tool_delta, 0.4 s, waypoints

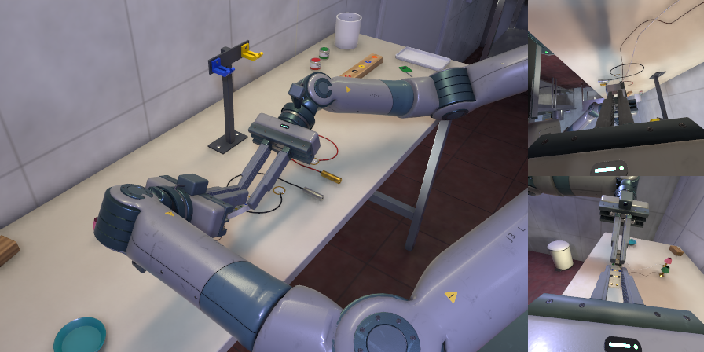R -32 570 634, -51 39 -77, -84 0 55, 24. L -46 545 613, 48 49 73, -83 0 55, 9. Camera 654, 0 63 77, 100 0 0

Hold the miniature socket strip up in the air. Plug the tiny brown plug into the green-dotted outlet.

R502500500500501500476 L501500503500524500499
